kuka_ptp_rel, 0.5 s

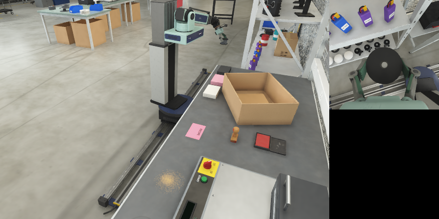R joints -79 76 18 12 -40 -75 -86, 280 457 884, 63 -5 -78, -8 -100 0, 79. Torso joints 689. Base. Camera 1122 -1837 1558, -48 68 -55, 82 57 -1

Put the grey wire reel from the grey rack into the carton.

GRIP(50.2)
SET_base({forward 21.8, left -120.4, turn_left -0.05})
